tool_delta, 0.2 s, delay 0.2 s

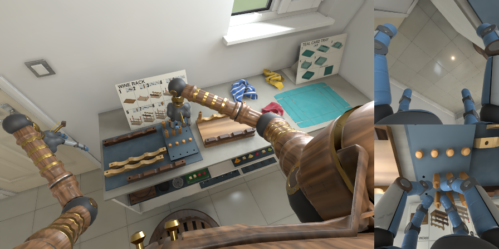R -43 811 547, 0 100 0, -87 0 50, 30, tips 0 -25 179, 25 -1 178, 0 25 179, -24 0 178. L -639 816 356, 0 100 0, 95 0 30, 195, tips 0 110 179, 110 0 179, 0 -110 179, -110 0 179. Base. Head -18 56. Camera 941, 0 83 55, 100 0 0

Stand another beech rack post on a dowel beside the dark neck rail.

R499500531500500500501i500500500m500500500r500500500 L500500500 B500500500
